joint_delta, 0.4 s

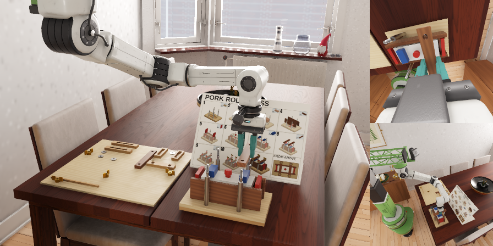R joints -7 64 84 89 -63 -95 -95, 698 -326 199, 0 0 -100, 28 -96 0, 25. Torso joints 519. Base. Camera -343 -820 694, 77 54 -33, 58 -82 2

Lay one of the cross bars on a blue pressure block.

R498480525477519534512475 T501 B500500500
